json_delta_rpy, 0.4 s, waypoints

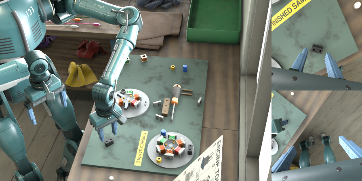R 408 -84 256, 0 0 -100, 0 -100 0, 110. L 476 92 63, 0 0 -100, -12 -99 0, 44. Base. Camera 1441 -524 1301, -58 46 -67, 65 76 -5

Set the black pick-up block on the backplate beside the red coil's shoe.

{"right": {"position": {"x": -0.3, "y": 0.3, "z": 0.0}}, "left": {"position": {"x": 0.4, "y": -1.3, "z": -26.9}}}
